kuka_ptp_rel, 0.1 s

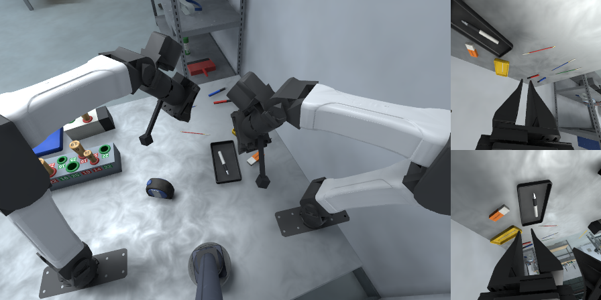R joints 40 -26 129 49 100 35, 246 -148 111, 46 17 -87, -8 99 14, 20. L joints 43 15 87 44 83 -11, 375 -7 141, 32 -46 -83, 82 57 0, 13. Camera -90 -16 634, 55 -13 -82, -23 -97 0

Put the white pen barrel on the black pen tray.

R: PTP_REL {A1 -0.56, A2 -0.55, A3 -0.20, A4 0.59, A5 -0.26, A6 -0.54}
